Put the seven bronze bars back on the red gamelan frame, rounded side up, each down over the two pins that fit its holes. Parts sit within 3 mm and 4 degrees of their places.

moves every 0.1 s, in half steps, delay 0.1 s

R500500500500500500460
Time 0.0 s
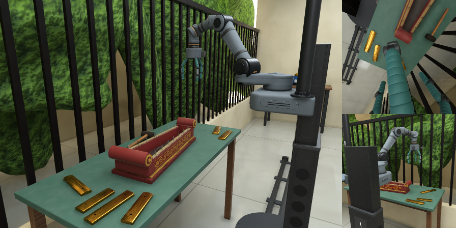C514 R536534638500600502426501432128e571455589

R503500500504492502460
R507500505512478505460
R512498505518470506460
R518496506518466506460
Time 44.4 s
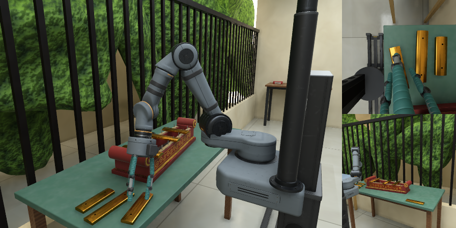C514 R468614432488593465403482483065e511498465

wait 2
R503514497500502500500
R506530495
R504538499
R501534502500500500475
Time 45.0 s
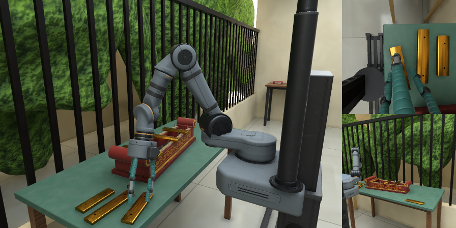C514 R469618431488593465403482484065e507500464

R500524503
R500514500
hold
hold
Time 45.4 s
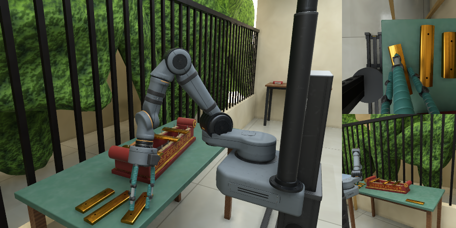C514 R469623432488593465403482484053e505502465

hold
hold
hold
R500490500
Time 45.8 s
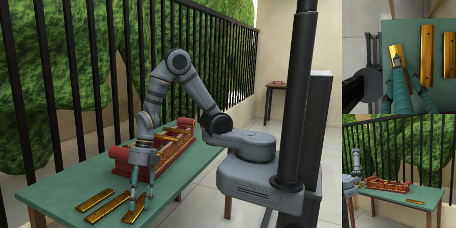C514 R469623432488593465403482484052e505502465

R499478498
R499460498
R503448500500502500500
R506434510501508502500
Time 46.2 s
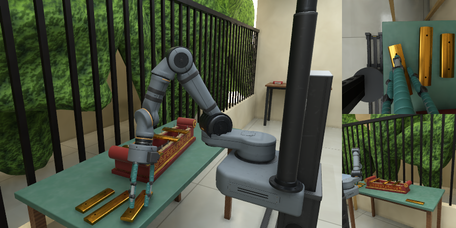C514 R469618431488593465403482484052e510498465

R511428522501514502500
R517424536500520500500
R517424546500526500500
R518424556500530500500
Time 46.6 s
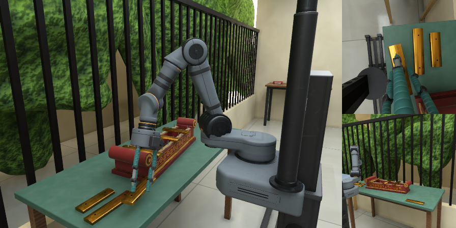C514 R472603437485593468402482496052e527492468

R520426564502532499500
R517430574502536499500
R515438581500538500500
R511446588500538500500
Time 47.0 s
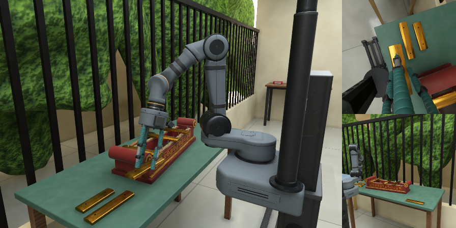C514 R476589451478594473404483520052e545490472

R510454593499536498500
R510464599499536498500
R508472603500538500500
R509478604502538499500
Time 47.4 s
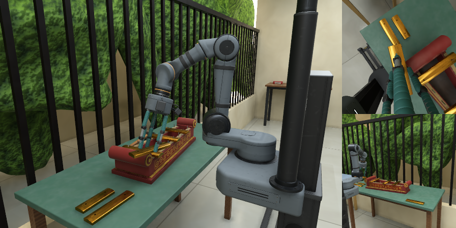C514 R477581472472594479412484545052e553491476

R513484603502536499500
R514490608503538500500
R519494607501538502500
R520496605501536502500
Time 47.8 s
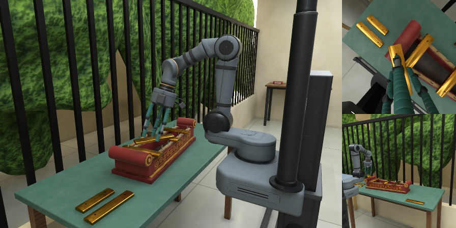C514 R479579491469594487426484565052e554490478

R522498607503536500500
R523500609503536500500
R523502609503536500500
R526504609501536502500
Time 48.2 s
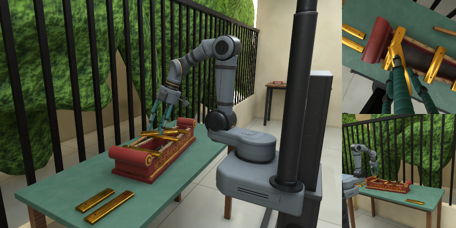C514 R484579517466594498449483584052e552490485

R527506608501536502500
R527506608501534502500
R525506604503532500500
R525508602503530500500
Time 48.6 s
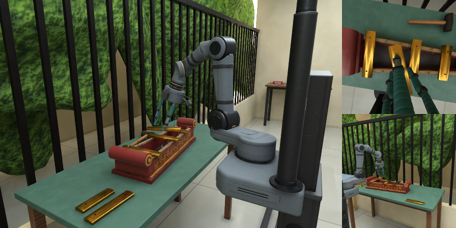C514 R488581538465594505469483594052e550490493

R524510594501528502500
R522510586501526502500
R519510576501522502500
R514510561503516500500
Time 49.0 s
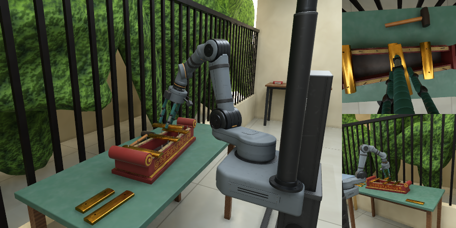C514 R493585559467593513490483598052e547492504

R513512547503512500500
R508514525503508500500
R502514506
R500508497
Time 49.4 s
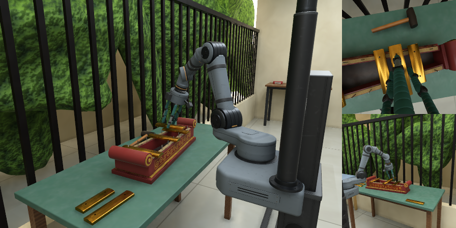C514 R495589570468593518500482598052e546494511

hold
R500496497
hold
hold
hold
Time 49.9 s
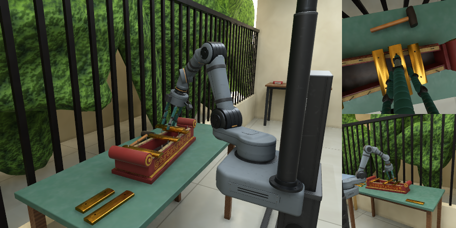C514 R495590570468593518500481598052e545495511

hold
hold
R502494496
hold
R502494499
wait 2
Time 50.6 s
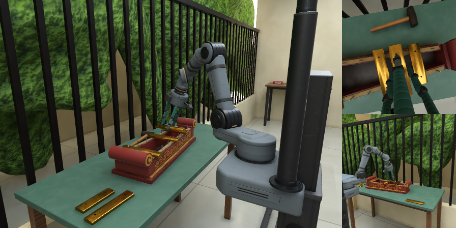C514 R495590569468593518500481598052e545495511

R502502499
R502508499
R502512499
R502514499
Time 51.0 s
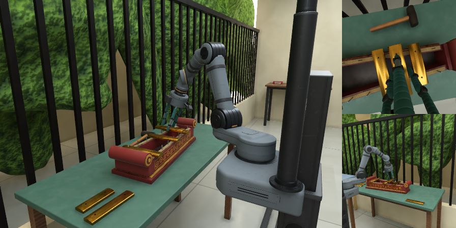C514 R495593570468593518500481598052e545495512

R502518499
R502520499
R502522499
R502518499
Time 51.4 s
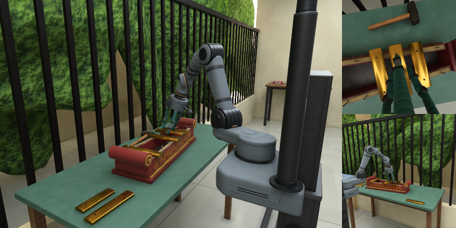C514 R495598570468593518500481598052e544496515

hold
R503498497
hold
hold
R502500499500500500510
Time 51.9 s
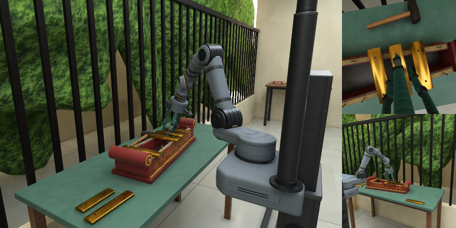C514 R495599570468593518500481598052e543496515

R502500499500500500508
R502502499
hold
R500496500500500500505
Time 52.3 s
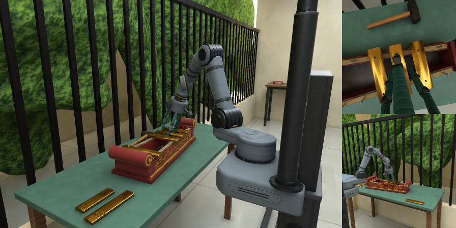C514 R495600570468593518500481598060e543496515

R500482500
R500468500
R500454500
R505448506499504498500
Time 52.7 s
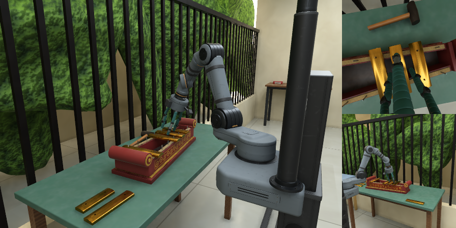C514 R495595570468593518500481598065e545495512

R516452516497510500500
R526458528498518501500
R536462540498524501500
R546466545497530500500
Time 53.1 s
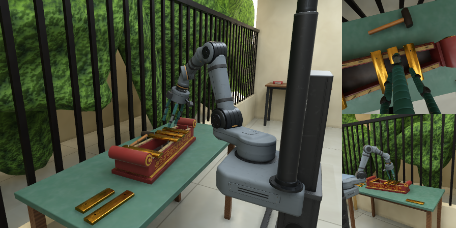C514 R498586573469593519507482598065e547494511

R554472552497534500500
R559476558499536498500
R567478561499536498500
R571484563500538500500
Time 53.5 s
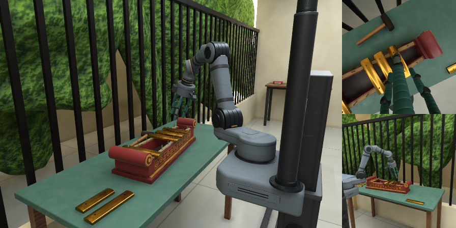C514 R509579584474594524531484594065e550494513

R577488564502538499500
R581492566500538497500
R584496563500538497500
R588502562502538496500
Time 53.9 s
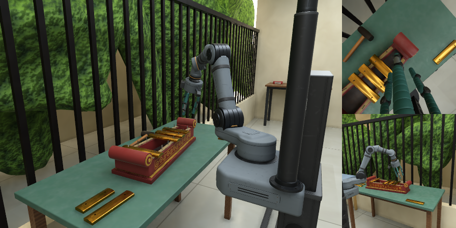C514 R527576599484594530558484580065e554497522

R588508559502538496500
R590514555500538497500
R590520552500538497500
R593528552500538497500
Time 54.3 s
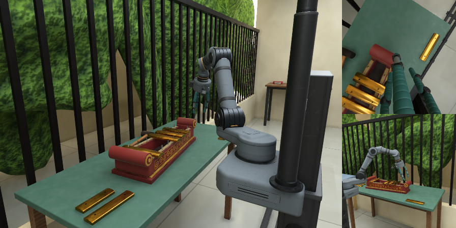C514 R546578612495594533578483560065e558502531

R592536548502538499500
R591544544502538499500
R590550539502538499500
R588558536502536499500
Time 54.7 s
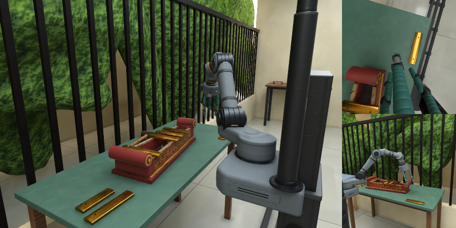C514 R563585621504595532590483539065e563507539

R584564532503536500500
R581566529503534500500
R573568525503530500500
R559564521503526500500
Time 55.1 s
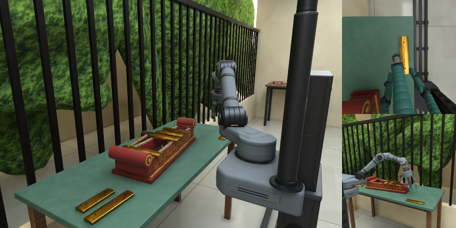C514 R584600629513594530598483511065e571518551

R548558517503520500500
R533546512503514500500
R514532504
R500518500
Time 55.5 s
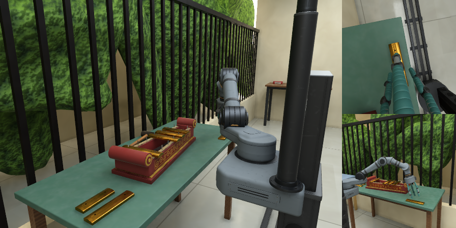C514 R593612633517594529599483497065e574525555

R497508500
R500504500
hold
hold
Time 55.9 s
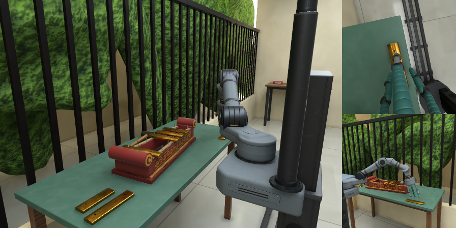C514 R593614633517594530599483497065e574525555

hold
hold
R496516508
R493532514
R496540511
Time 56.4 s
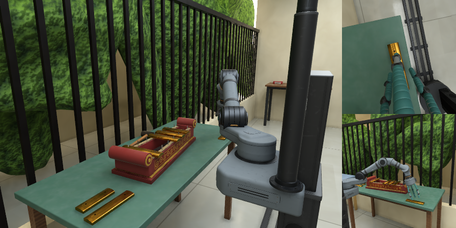C514 R592616633517594529599483497065e574528557

R498536504500498500475
R500524500
R500514500
hold
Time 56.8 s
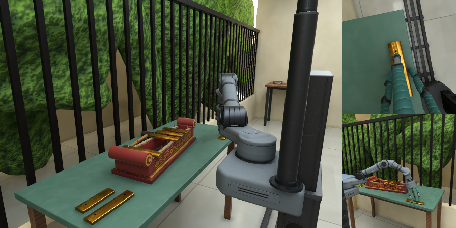C514 R592622634517594529599483498059e574531558

hold
hold
hold
R498492501
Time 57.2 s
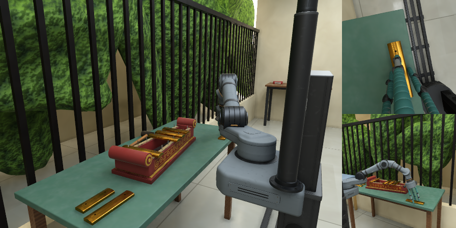C514 R592623634517594529599483498052e574531558

R498480501
R498462501
R500442500
R485428492500496500500
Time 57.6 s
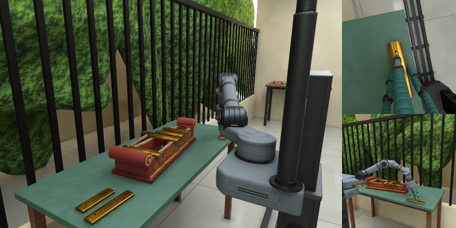C514 R592620635517594529599483498052e574530558

R466424487500490500500
R444426479500486500500
R433428473500482500500
R428428466500478500500
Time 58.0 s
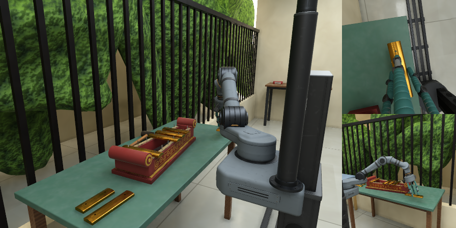C514 R585606632515594530598483504052e571521553

R421430462500474500500
R416434455498472501500
R412440454498470501500
R414448450500468500500
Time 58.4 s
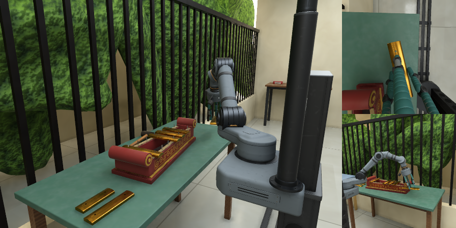C514 R569592624509594532596483523052e563510542

R413454442498468501500
R413460440497466500500
R412466438499464498500
R414476434500464500500
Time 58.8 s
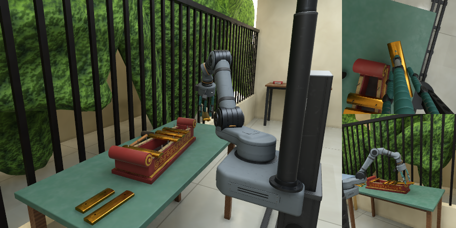C514 R548583611500594533586483548052e555500527

R417480431498464501500
R417486429497464500500
R420490429499464498500
R419494424500462500500
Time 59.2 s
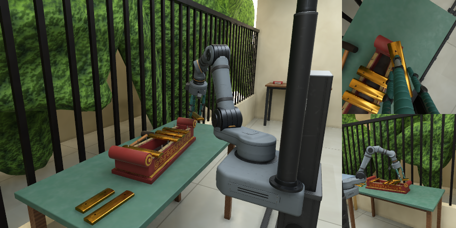C514 R532580598492594532572483567052e552496518

R421494420498462501500
R422498419498464501500e479490453
R422500419497464500500
R422502416499466498500
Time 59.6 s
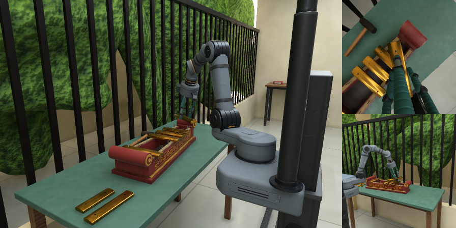C514 R513580579482594529548483586052e547493505

R424502415500466500500
R428504417498468501500
R431504417497468500500
R433506420500470500500
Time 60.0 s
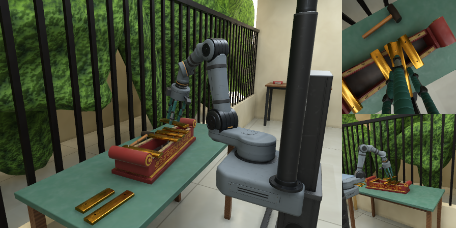C514 R499582563476594524528483594052e545492498

R435506422500474500500
R442506431500478500500
R449508439498480501500
R461512450498484501500
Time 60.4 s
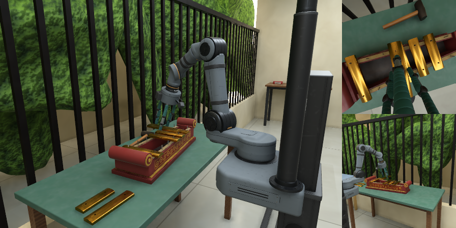C514 R485584547472594519508482598052e541491492

R471512462500488500500
R485514479
R496512493
R504506499
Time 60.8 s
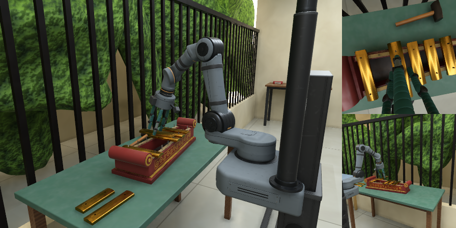C514 R478588539470594517500482598052e538491490

R504500499
R502496499
hold
hold
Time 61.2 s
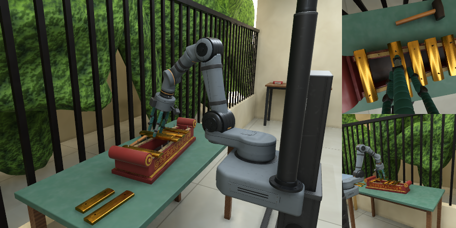C514 R478590538470594516500483598052e537492491

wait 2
R501500502500498500500
R503508503
R504514502
R503514500
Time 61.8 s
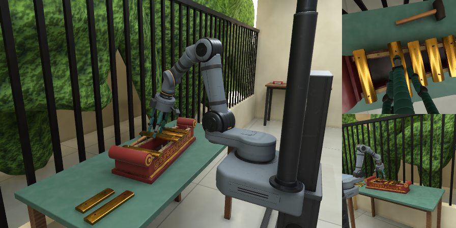C514 R478592539470594516499483598052e537492492

R503518497
R502520499
R502520499
R502516499
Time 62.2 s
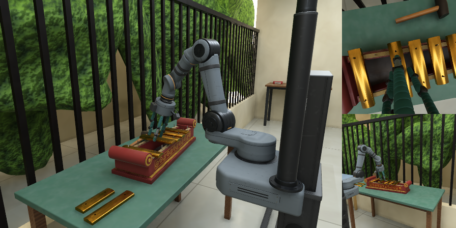C514 R478597539470594516499483598052e535492494

R503508497
hold
hold
R502502499499500498510
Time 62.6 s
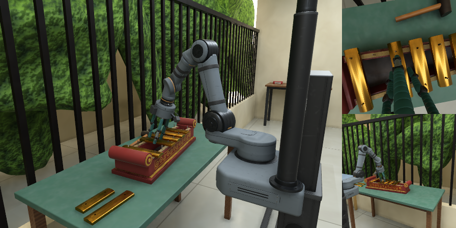C514 R478599539470594516499482598052e534493495

R502502499499500498508
hold
hold
R500498500500500500505
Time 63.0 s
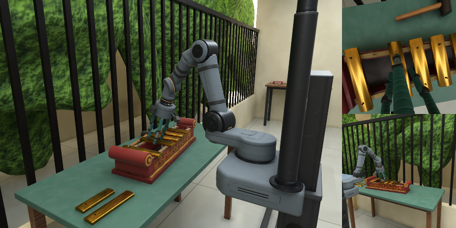C514 R479599539470594516499483599060e534493495

R500488500
R500476500
R500462500
R497450497
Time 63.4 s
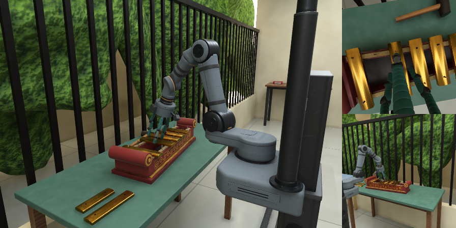C514 R479597539470594516499483598065e535493494

R490450485500492500500
R480454470500484500500
R470460455500478500500
R463464443499474498500
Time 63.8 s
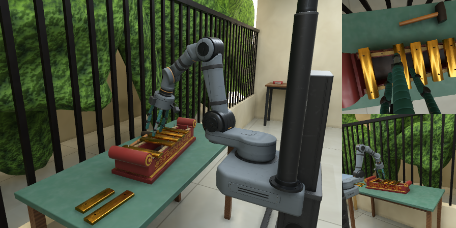C514 R477587536469594515493483598065e539491489

R458470431500468497500
R454476423500464500500
R454480416500464500500
R451484410497462500500
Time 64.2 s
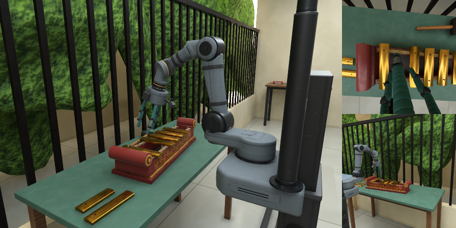C514 R468580521468594508471482594065e538491485

R452490408497462500500
R453498406498462501500
R457504405498462501500
R459508401497462500500
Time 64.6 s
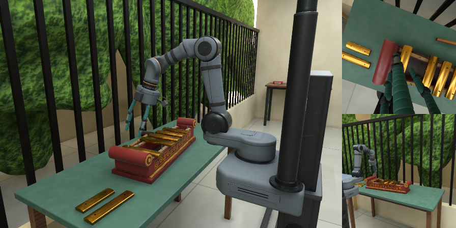C514 R458578502467595498446483583065e535491481

R464516400497462500500
R466524400497462500500
R469530401496462501500
R472538401497462503500
